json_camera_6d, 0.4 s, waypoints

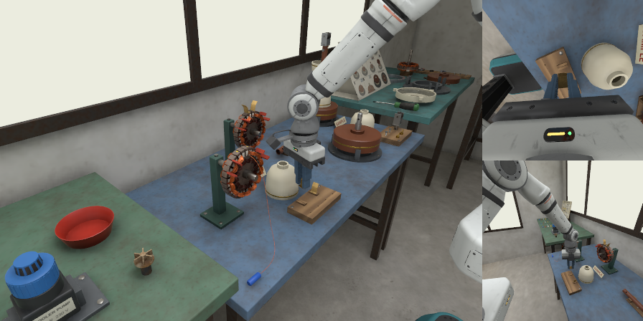R 167 56 836, 9 86 50, -48 -41 78, 17. Base. Camera 1267, -2 -88 -47
{"arm": {"position": [0.167, 0.056, 0.836], "rotation": [-0.870, 0.312, -0.381, -0.485, -0.406, 0.775], "gripper": 0.017}, "base": [0.000, 0.000, 0.000]}

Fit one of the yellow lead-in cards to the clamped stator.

{"arm": {"position": [0.147, -0.010, 0.789], "rotation": [-0.976, -0.051, 0.212, 0.211, -0.466, 0.859], "gripper": 0.014}, "base": [0.000, 0.000, 0.000]}
